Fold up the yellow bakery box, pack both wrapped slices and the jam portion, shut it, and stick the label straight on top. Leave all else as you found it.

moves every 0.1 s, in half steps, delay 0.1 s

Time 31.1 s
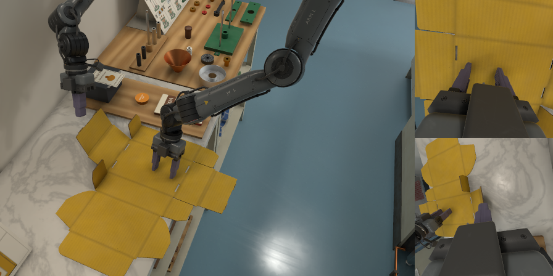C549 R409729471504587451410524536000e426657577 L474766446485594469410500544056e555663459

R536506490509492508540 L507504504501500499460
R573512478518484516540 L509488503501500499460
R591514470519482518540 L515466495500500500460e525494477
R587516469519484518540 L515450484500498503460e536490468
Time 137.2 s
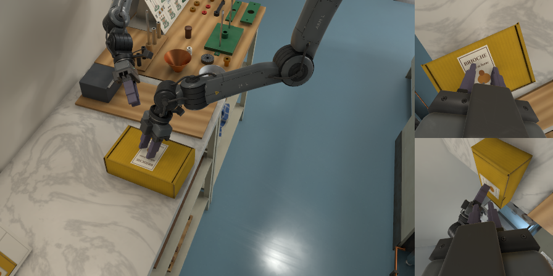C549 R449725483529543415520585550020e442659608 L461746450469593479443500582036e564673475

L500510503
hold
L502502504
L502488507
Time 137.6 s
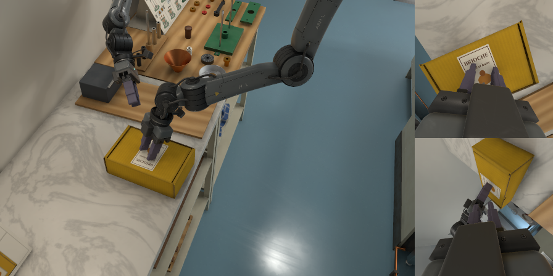C549 R449725482529543414520585549020e442659607 L461747450469593478443500582037e564673475

L508480521
L517484543
L521502547
L512516528
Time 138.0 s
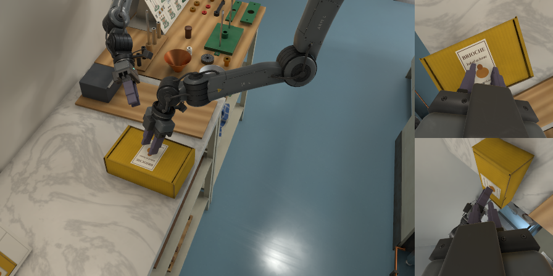C549 R449725482529543414520585549020e442659608 L463744455469593479443500582036e568675476

L503520508e500500494
R499500499 L499516501
L501510501
hold
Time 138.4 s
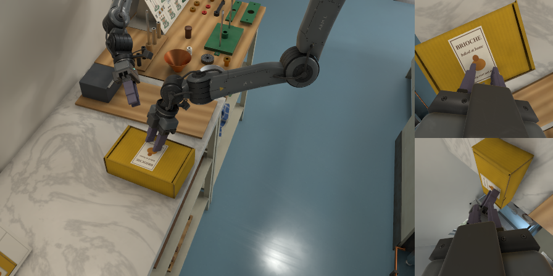C549 R449725482529543414520585549020e442659608 L464747458469593478443500582036e569675476

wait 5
R500500503
hold
hold
hold
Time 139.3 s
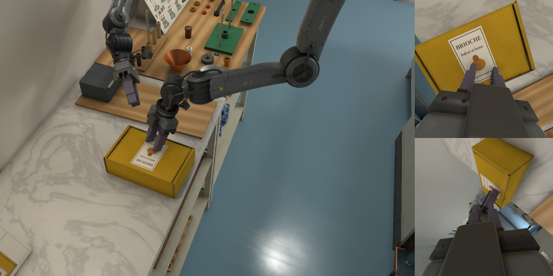C549 R449725482529543414520585549020e442659608 L464747458469593478443500582036e569675476

R501502501500500500540 L501488501500500500534
R501502501500500500540 L503468500
R500500500500500500540 L504444496
R499498499500500500540 L512430487
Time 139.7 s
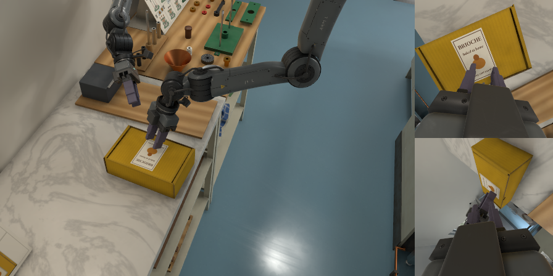C549 R449725483529543414520585549038e442659608 L465741458469593478443500582036e571675476

R500500500500500500532 L530426474
L548430463
L558432458
L555440459
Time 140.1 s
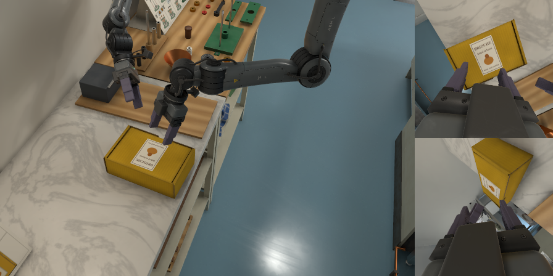C549 R449725483529543414520585549070e442659608 L473726452469593478443500582070e577677478

L533464473
L511488491
hold
hold
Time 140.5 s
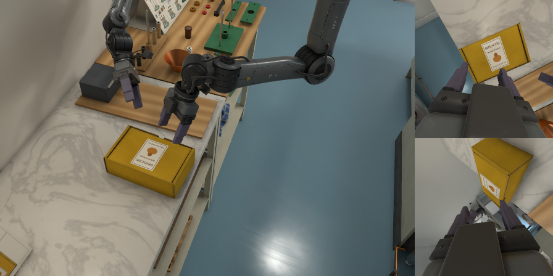C549 R449725483529543414520585549070e442659608 L479720448469593478443500582070e582678484

L500502500
hold
hold
hold
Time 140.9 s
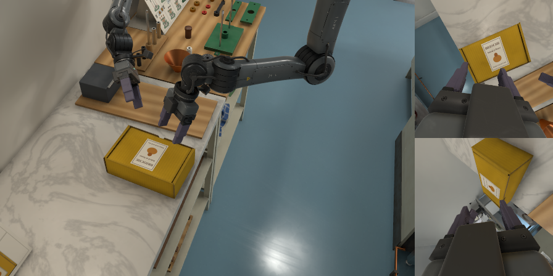C549 R449725483529543414520585549070e442659608 L479720448469593478443500582070e582678484

hold
hold
hold
hold
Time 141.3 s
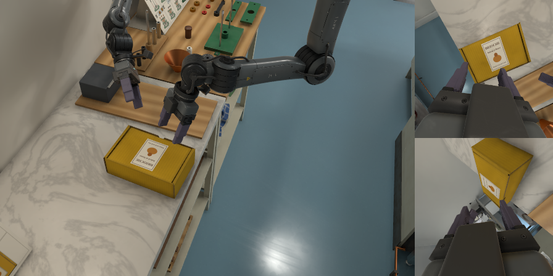C549 R449725483529543414520585549070e442659608 L479720448469593478443500582070e582678483

done
